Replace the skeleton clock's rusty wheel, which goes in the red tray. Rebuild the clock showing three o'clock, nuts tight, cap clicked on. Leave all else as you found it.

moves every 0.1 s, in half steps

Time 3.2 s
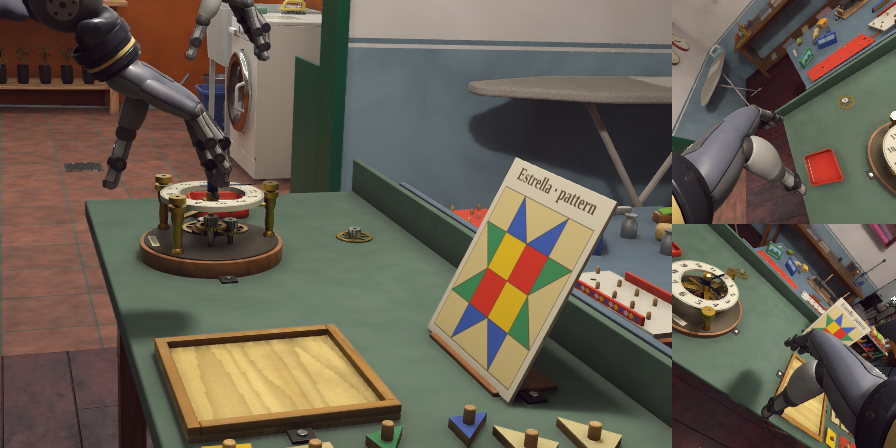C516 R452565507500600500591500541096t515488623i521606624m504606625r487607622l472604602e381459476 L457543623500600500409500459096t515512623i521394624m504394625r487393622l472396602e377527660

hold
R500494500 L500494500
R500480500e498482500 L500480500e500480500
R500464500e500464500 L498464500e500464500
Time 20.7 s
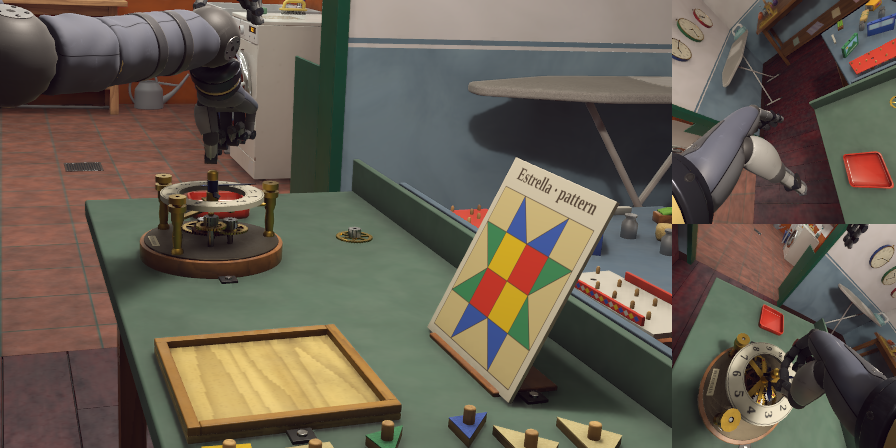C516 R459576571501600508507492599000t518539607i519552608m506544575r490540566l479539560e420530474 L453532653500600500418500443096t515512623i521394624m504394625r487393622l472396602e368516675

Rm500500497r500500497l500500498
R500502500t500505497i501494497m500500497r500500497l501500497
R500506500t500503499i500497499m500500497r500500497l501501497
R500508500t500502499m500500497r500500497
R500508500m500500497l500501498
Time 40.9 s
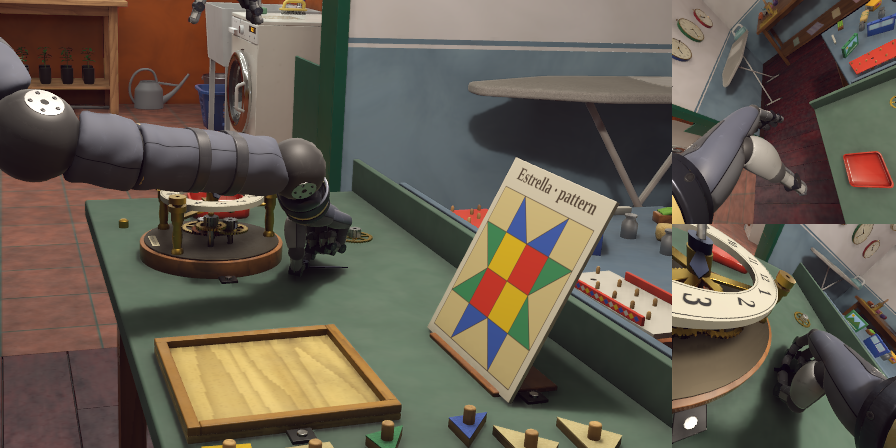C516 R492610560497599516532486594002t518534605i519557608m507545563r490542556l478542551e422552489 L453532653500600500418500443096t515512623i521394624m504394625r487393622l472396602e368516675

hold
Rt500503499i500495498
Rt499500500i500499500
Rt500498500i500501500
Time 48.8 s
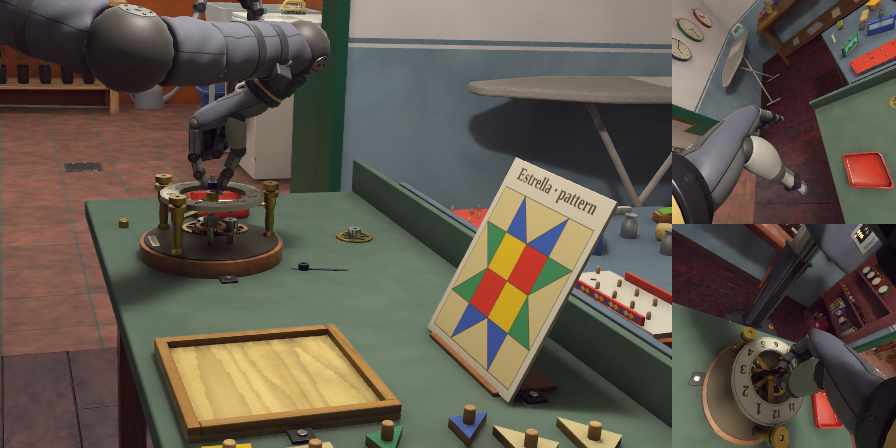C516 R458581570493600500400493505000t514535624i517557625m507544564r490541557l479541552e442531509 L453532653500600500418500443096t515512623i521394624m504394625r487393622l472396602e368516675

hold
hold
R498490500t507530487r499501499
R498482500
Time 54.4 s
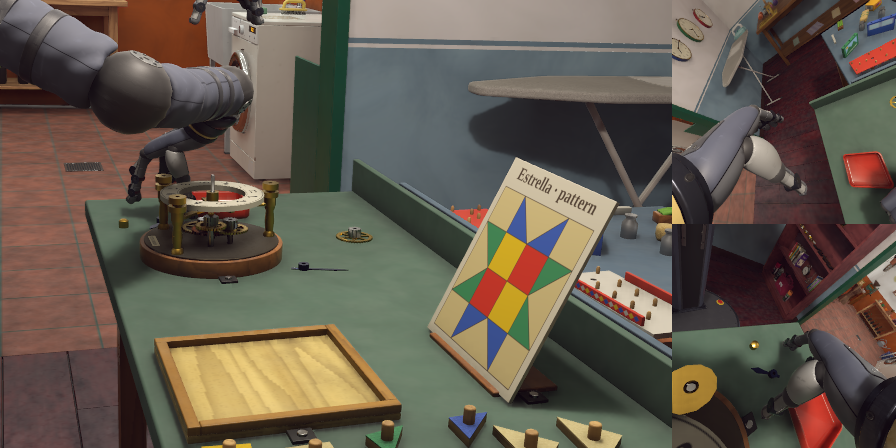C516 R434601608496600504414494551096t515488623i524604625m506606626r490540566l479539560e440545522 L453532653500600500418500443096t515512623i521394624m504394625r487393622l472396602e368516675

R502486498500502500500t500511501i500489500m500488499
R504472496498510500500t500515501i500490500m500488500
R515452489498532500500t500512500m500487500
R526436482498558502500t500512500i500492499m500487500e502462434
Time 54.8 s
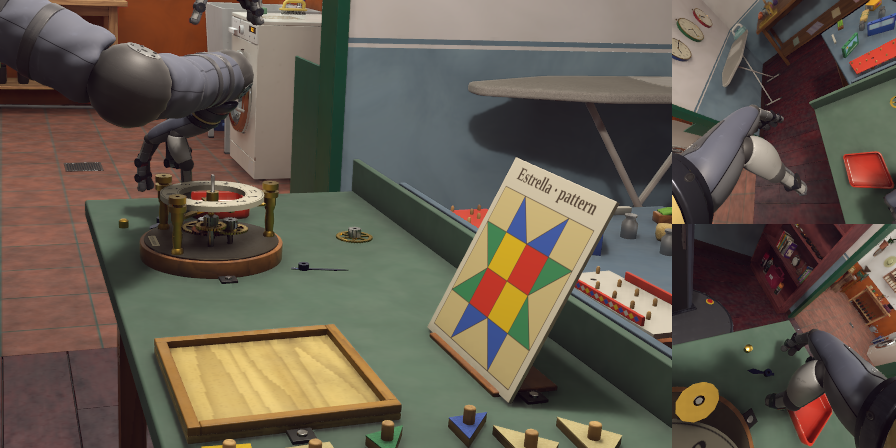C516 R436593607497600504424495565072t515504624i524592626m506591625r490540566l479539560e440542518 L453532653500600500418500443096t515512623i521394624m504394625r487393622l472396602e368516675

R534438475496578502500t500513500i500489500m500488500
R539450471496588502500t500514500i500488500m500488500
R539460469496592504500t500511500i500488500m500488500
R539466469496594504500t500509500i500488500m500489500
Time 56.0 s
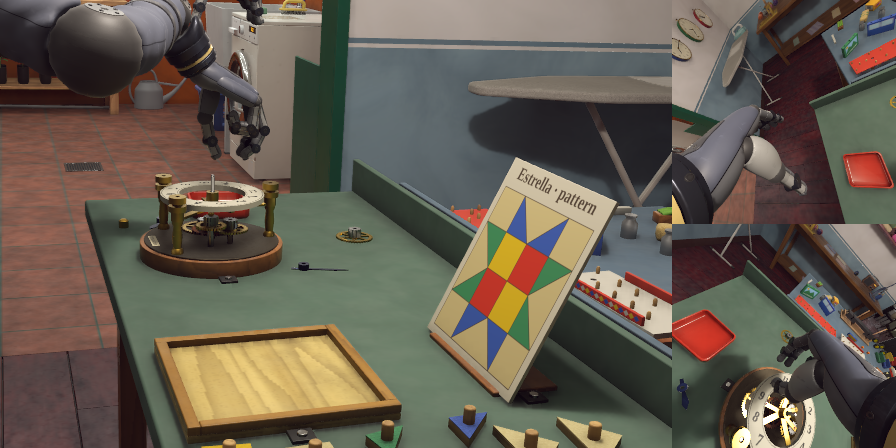C516 R463574588499600502594501535027t515527624i524569625m506569625r490540566l478539559e436530495 L453532653500600500418500443096t515512623i521394624m504394625r487393622l472396602e368516675

R543490472496594500500
R541494471496594502500
R541496471496596502500
R539500471496594502500e520502564
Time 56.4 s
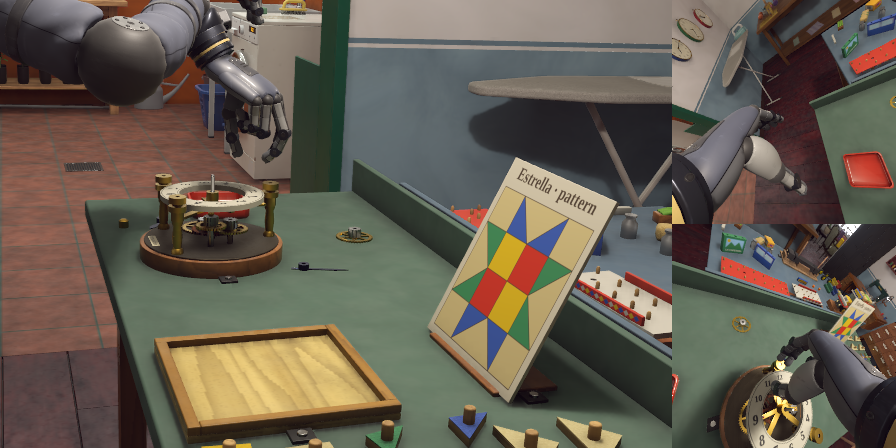C516 R472573581499600502594501465032t515523624i524570625m506570626r490540566l478539560e440534508 L453532653500600500418500443096t515512623i521394624m504394625r487393622l472396602e368516675

R536504475496584500500e521480554
R530508479496570500500e521462540
R517514485498546500500e514466523
R509518493500522500500e507484515
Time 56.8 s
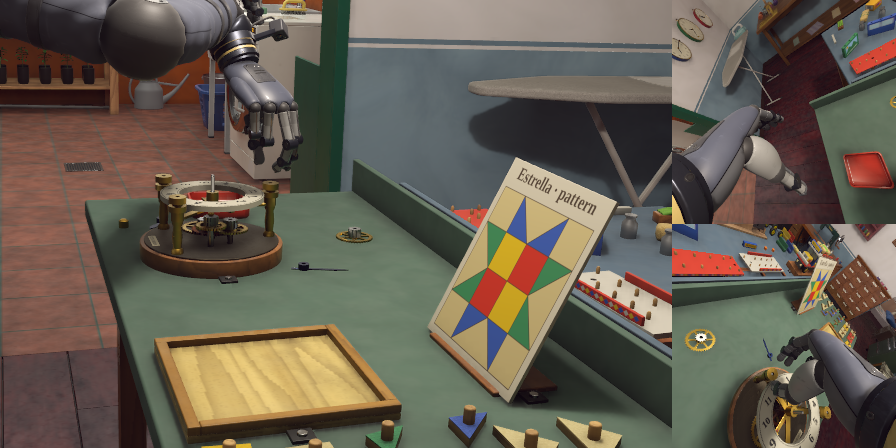C516 R478575577500600500570500429032t515523624i524570625m506570626r490540566l478539560e444528516 L453532653500600500418500443096t515512623i521394624m504394625r487393622l472396602e368516675

R502514498
hold
R498500500
hold
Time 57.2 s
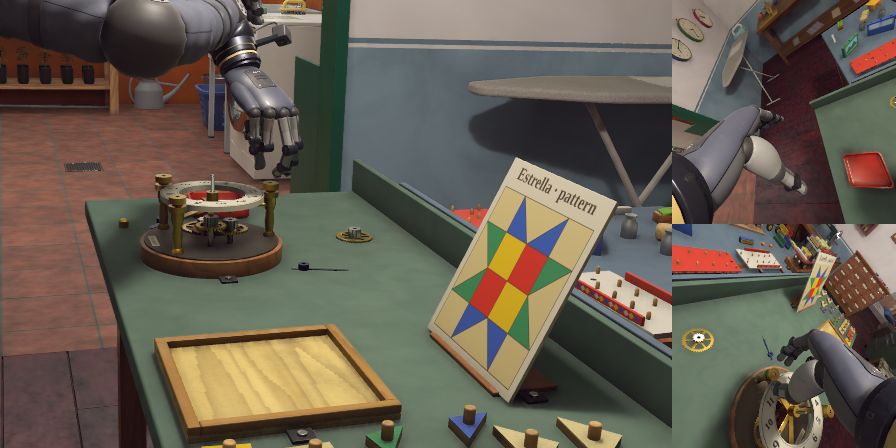C516 R478576577500600500569500428032t515523624i524570625m506570626r490540566l478539560e445528516 L453532653500600500418500443096t515512623i521394624m504394625r487393622l472396602e368516675

hold
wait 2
R500514500e502494502
R500528498e502492500
R498528498e500498500
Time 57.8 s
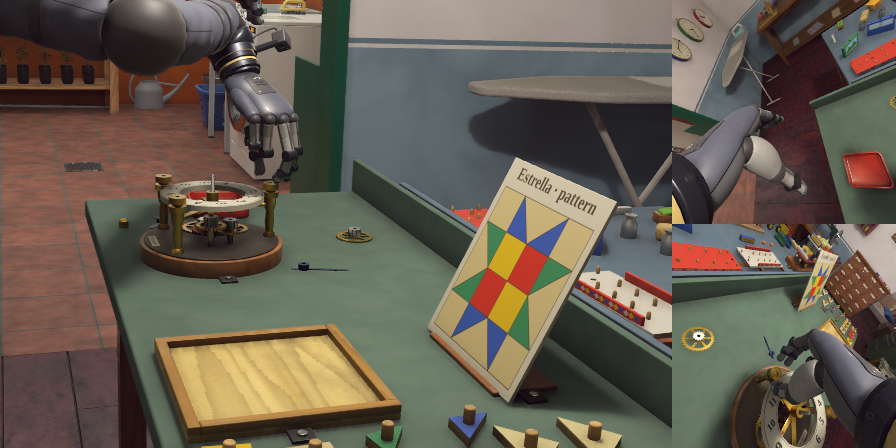C516 R478579577500600500569500428032t515523624i524570625m506570626r490540566l478539560e445527516 L453532653500600500418500443096t515512623i521394624m504394625r487393622l472396602e368516675

R498522500e500504504
R498514500
hold
R500500500
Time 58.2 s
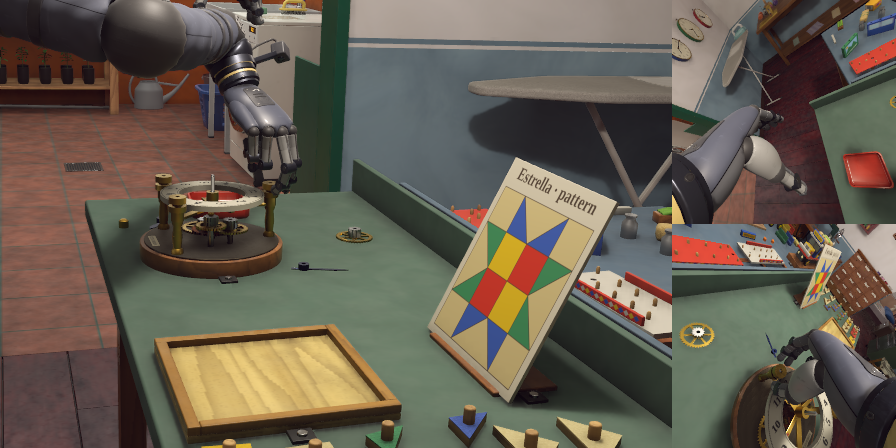C516 R478582577500600500569500428032t515523624i524570625m506570626r490540566l478539560e445528516 L453532653500600500418500443096t515512623i521394624m504394625r487393622l472396602e368516675

hold
R500500498
R504500482
R509498467
R511498465
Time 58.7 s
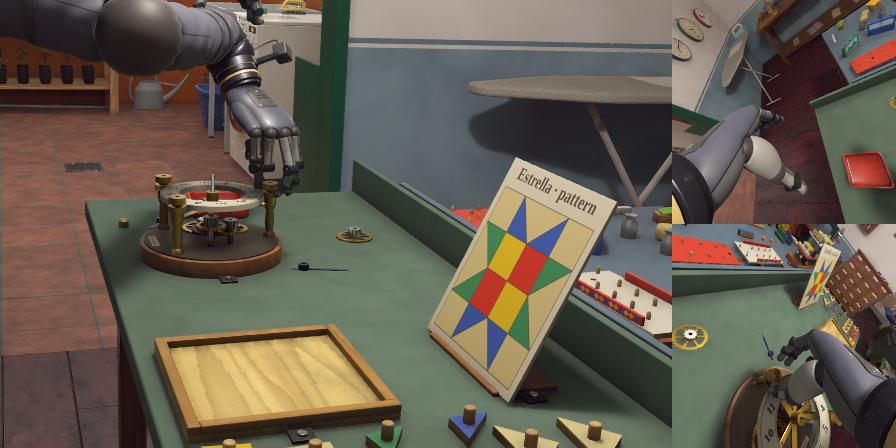C516 R479582573500600500569501428036t514519625i524570625m506570626r490540566l478539560e444527513 L453532653500600500418500443096t515512623i521394624m504394625r487393622l472396602e368516675

R513500471t500504500
R520500484t502507499
R527500494t503508499
R528500506t505508499
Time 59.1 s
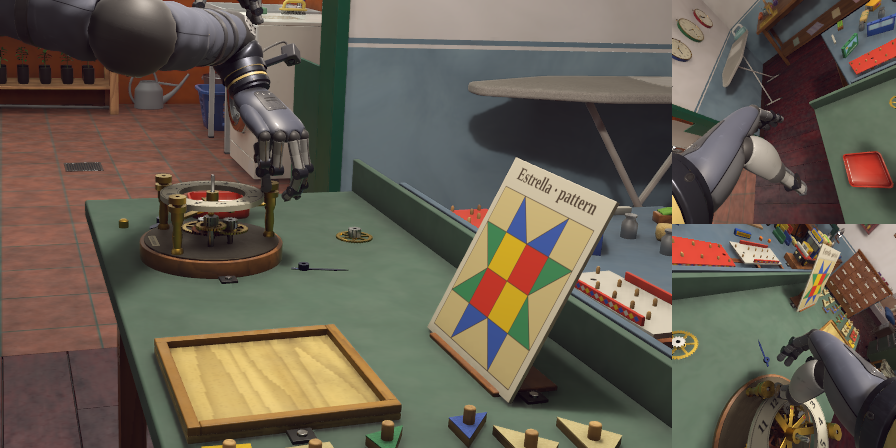C516 R482582569499600500569501428032t510524624i524570625m506570626r490540566l478539560e443527510 L453532652500600500418500443096t515512623i521394624m504394625r487393622l472396602e368516675

R523500516t507505500
R512498525
R500500528t506498501
R488500527t504495501
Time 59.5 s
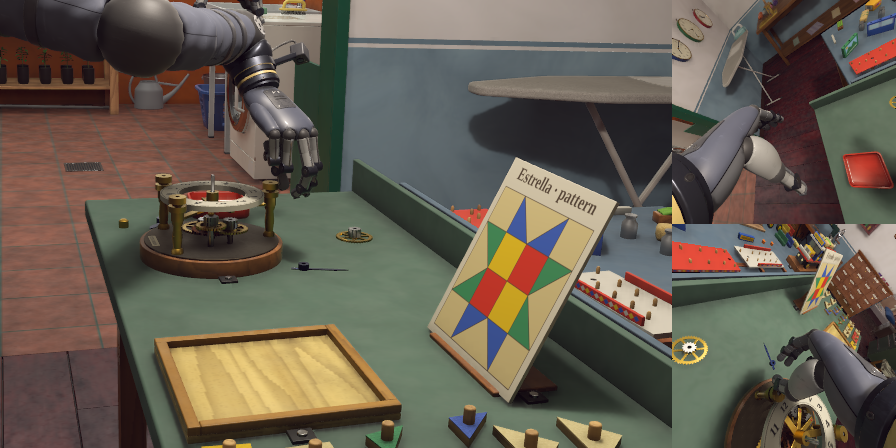C516 R485582573500600501569501428022t518533623i524570625m506570626r490540566l478539560e444527514 L453532653500600500418500443096t515512623i521394624m504394625r487393622l472396602e368516675

R480500520t502492502
R473502508t499489502
R472502498t495488502
R477502486t493489501
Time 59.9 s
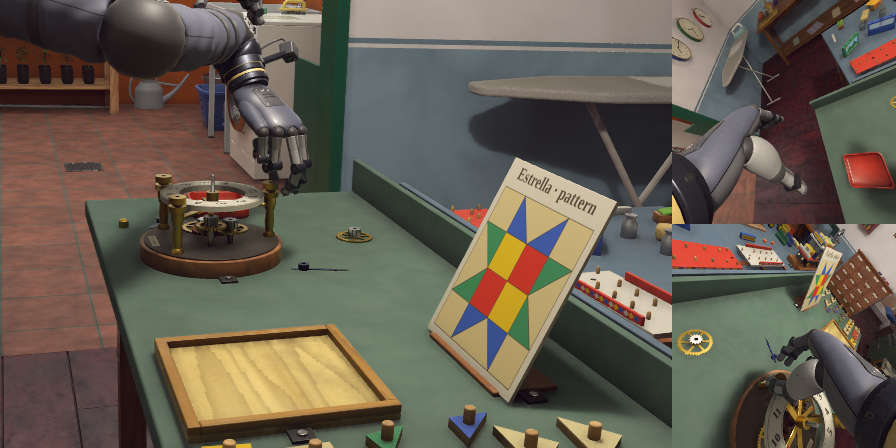C516 R480582575500600501569501428033t524522625i524570625m506570626r490540566l478539560e444528515 L453532653500600500418500443096t515512623i521394624m504394625r487393622l472396602e368516675

R484502477t492492501e496494478
R496500472t491498500e496490478
R508500475t491503499
R520500482t493508499
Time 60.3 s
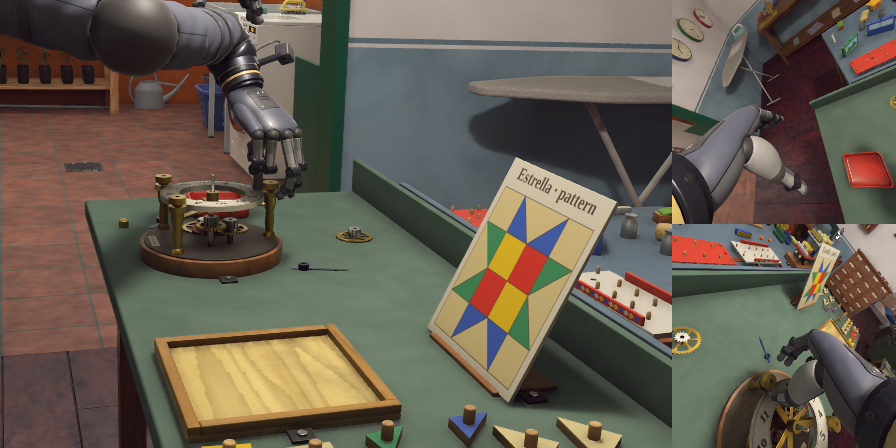C516 R480582570500600501569501428041t512514625i524570625m506570626r490540566l478539560e443527511 L453532653500600500418500443096t515512623i521394624m504394625r487393622l472396602e368516675

R525500492t497510499
R524498506t501510499
R521498516t505509499
R512498523t507506500
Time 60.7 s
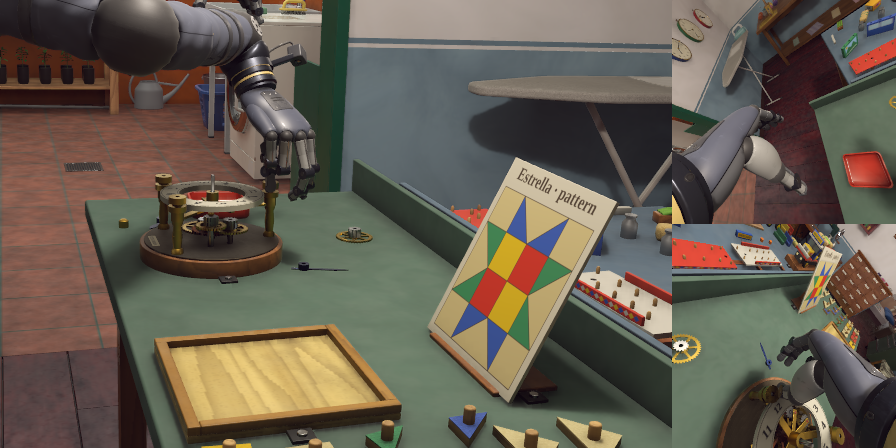C516 R484582570499600500569500428028t506527623i524570625m506570626r490540566l478539560e444526512 L453532652500600500417500444096t515512623i521394624m504394625r487393622l472396602e368516675

R504498528t510503501
R491500529t510497502
R478502524t508492502
R464502519t505487503
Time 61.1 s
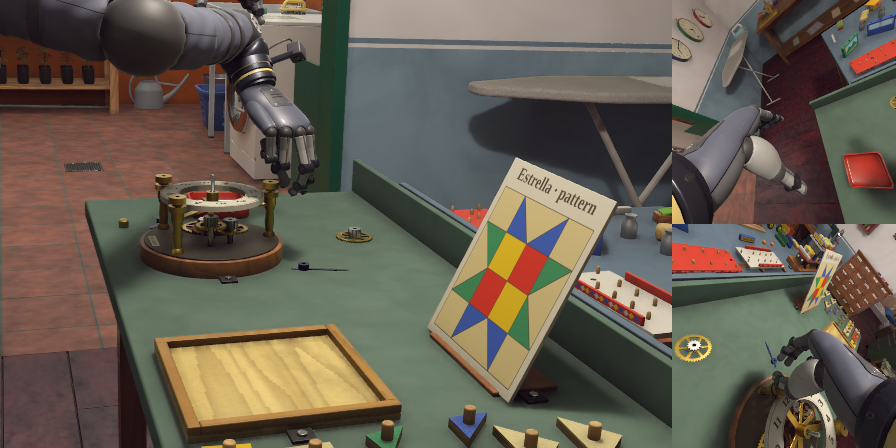C516 R483582575500600501569500428019t522536622i524570625m506570626r490540566l478539560e444527515 L453532653500600500418500443096t515512623i521394624m504394625r487393622l472396602e368516675

R456504516t500483503
R467504509t494483503
Rt494489501
R498500500t495500500
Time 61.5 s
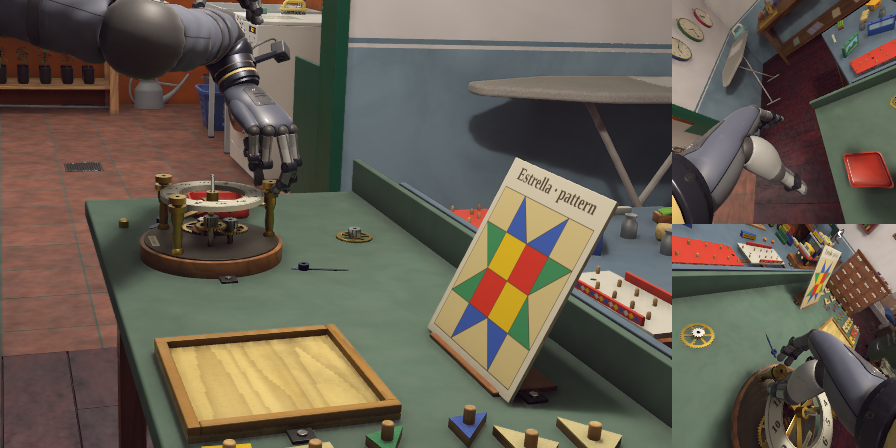C516 R478582577500600500569500428037t518518625i524570625m506570626r490540566l478539560e444528516 L453532653500600500418500443096t515512623i521394624m504394625r487393622l472396602e368516675

Rt497504499
Rt498508499i500496500m500495500
R498498502500496500500t499513500i500495500m500494500
R498498500500492500500t500511500i500495500m500494500
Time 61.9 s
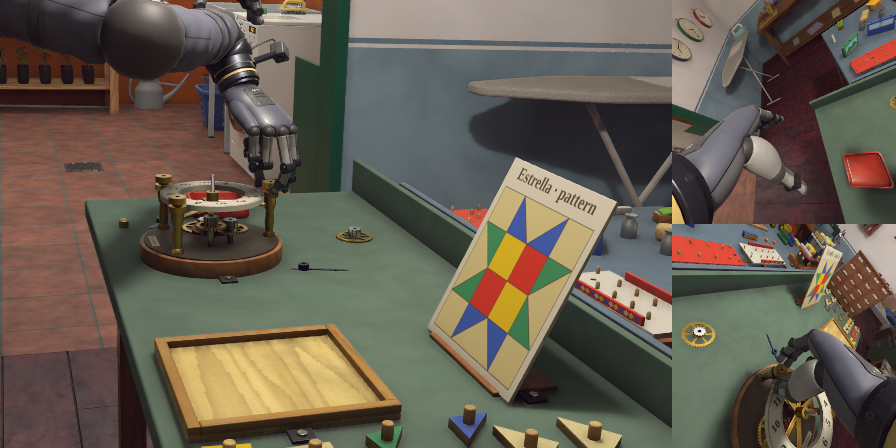C516 R478582577500600500571500429023t515528625i524566625m506565626r490540566l478539560e444528516 L453532653500600500418500443096t515512623i521394624m504394625r487393622l472396602e368516675

R500500498500490500500t500505500i500495500m500494500
R500500500500486500500i500495500
R500500500500480500500t500505499i500499500m500498499
R500500500500472500500t501512497i499497499m500497498r500500498l501500498e498486478
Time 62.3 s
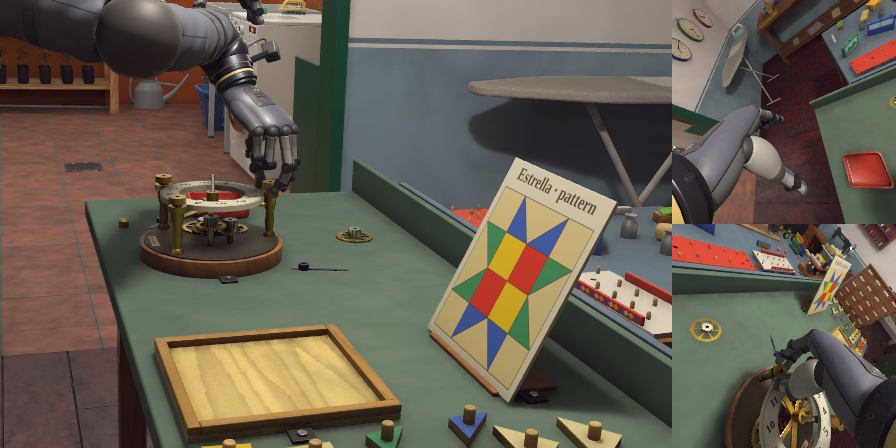C516 R478582577500600500579501439018t515530625i524563626m506562626r490540566l478539560e444528514 L453532653500600500418500443096t515512623i521394624m504394625r487393622l472396602e368516675

R500500500500458500500t501515496i499497498m500496497r500500497
R500500500500440500500t501513496i499496498m500495498l501501497
R502500498500418500500t501515495i499494498m500493497r500500497l501500497
R502500498500400500500t501516495i499493498m500492497r500500497
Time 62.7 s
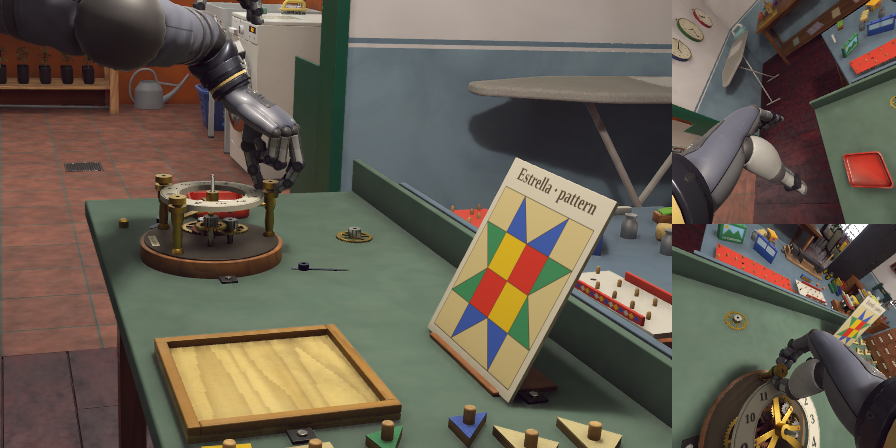C516 R478582577499600500599501486016t516532624i523562625m506562625r490540562l479539556e441524503 L453532653500600500418500443096t515512623i521394624m504394625r487393622l472396602e368516675

R500500498500392500500t501518494i499493498m499491496r500500497l500500498e464474412
R500500500502392500500m499492497r500500497l500500498
R500498500502404500500l500500498e471474445
R500500500502416500500r500501497l500501498
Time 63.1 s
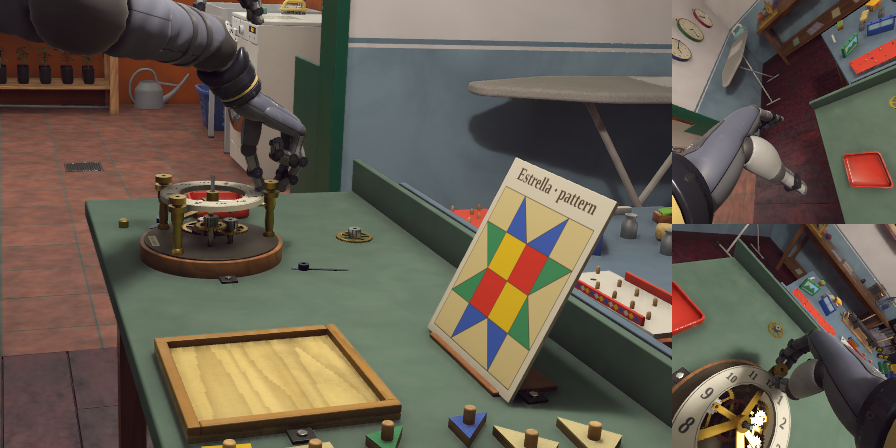C516 R478582577499600499581501558015t516533624i523563625m505562625r490540559l479539554e434519488 L453532652500600500418500443096t515512623i521394624m504394625r487393622l472396602e368516675

R500500500502422500500
R500498500502426500500
R500500500500430500500t500516495i499492498m500491497r500501498l500501498
R500500500500432500500
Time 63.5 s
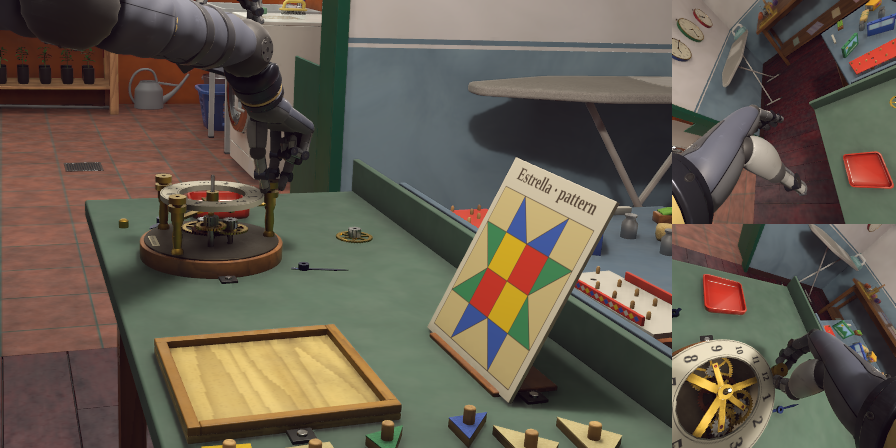C516 R478582577500600499540501592015t515533624i524563625m505562625r490541557l478541552e433517485 L453532653500600500418500443096t515512623i521394624m504394625r487393622l472396602e368516675

R500498502502432500500
R500498502502436500500r499502499l500501499e514502521
R498494502500460498500
R498492502t501515496i499494498m501493497
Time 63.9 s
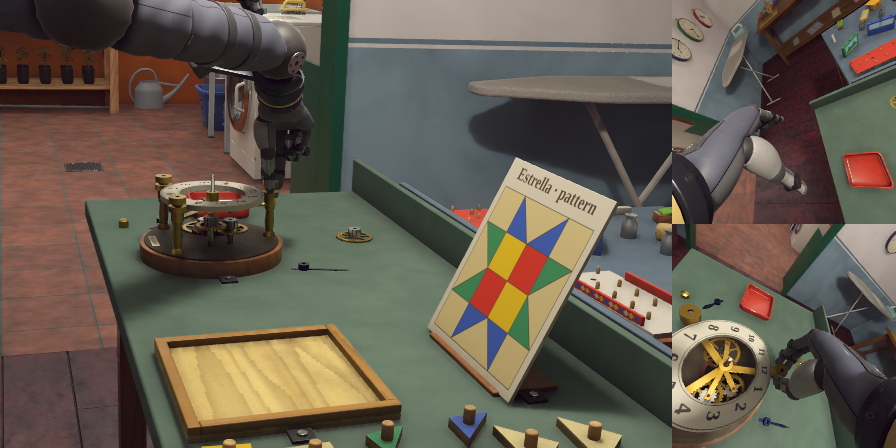C516 R478582577500600500504500600015t515532624i524562625m505562625r490543556l478542551e435518489 L453532653500600500418500443096t515512623i521394624m504394625r487393622l472396602e368516675

R498492502500498500500t501513496i499495498m501494497
R498492500t501514496m500493497
Rt501515495i499494498
Rm499491496
Rt501515495
hold
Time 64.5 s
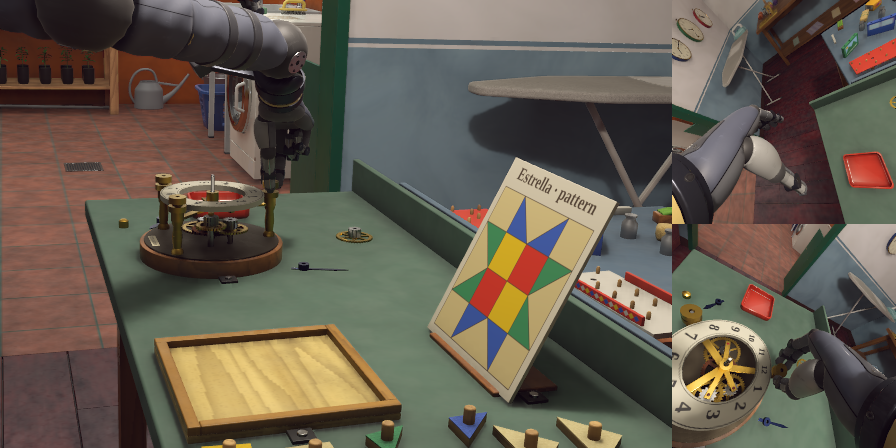C516 R478582577500600500504500600015t515532624i524562625m505562625r490543556l478542551e435518489 L453532653500600500418500443096t515512623i521394624m504394625r487393622l472396602e368516675

R498492502500496500500
R498494502500474500500
R498494502500450500500
R498494502500426500500
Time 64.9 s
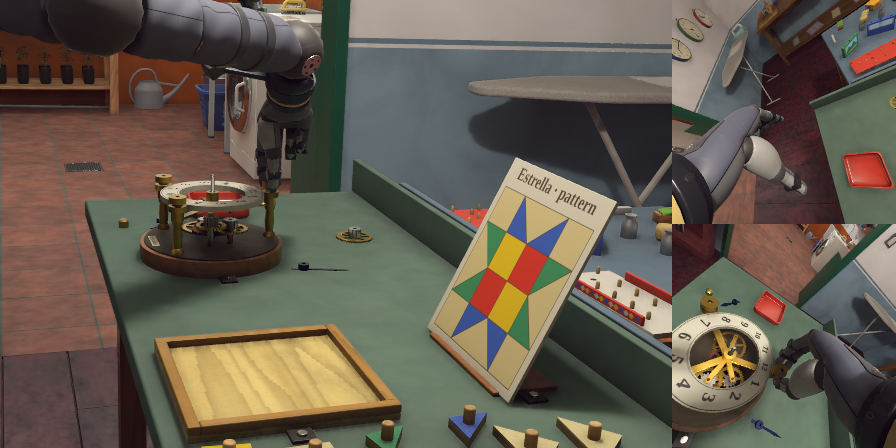C516 R478582577500600499478501598015t515532624i524562625m505562625r490543556l478542551e437519492 L453532652500600500418500443096t515512623i521394624m504394625r487393622l472396602e368516675

R498494502500408500500
R498494502500400500500
R498494500500400500500e532504595
R496494500500400500500
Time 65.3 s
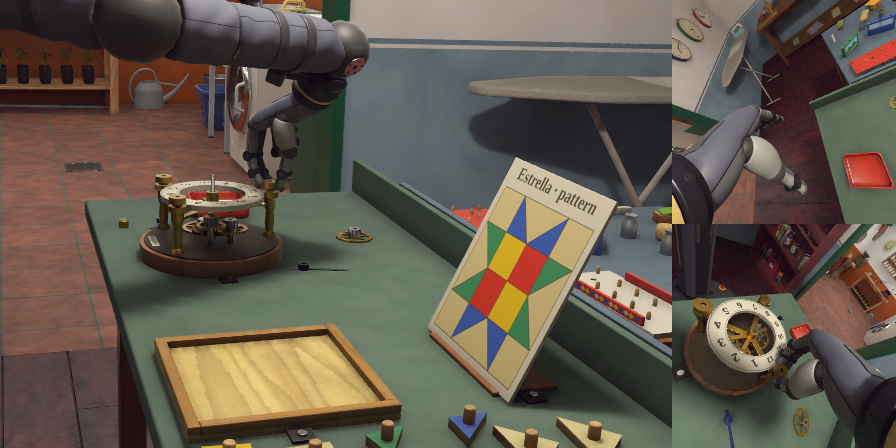C516 R478582577500600501418500558015t515532624i524562625m505562625r490543556l478542551e444523510 L453532653500600500418500443096t515512623i521394624m504394625r487393622l472396602e368516675

R496494500498400500500
R496494500498398500500e516492596
R496494500498398498500t502517495
R496494500498400498500
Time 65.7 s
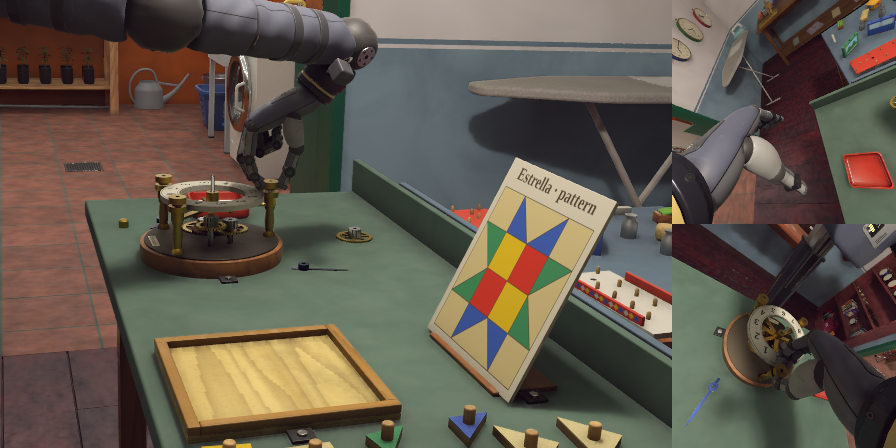C516 R478582577500600501401500486015t515531625i524562625m505561625r490543556l478542551e447522529 L453532653500600500418500443096t515512623i521394624m504394625r487393622l472396602e368516675

R496494498498402498500e504484549
R498494498496416498500e503474534
R498496498496436498500t500516495m501494497e502472520
R498500496498464500500
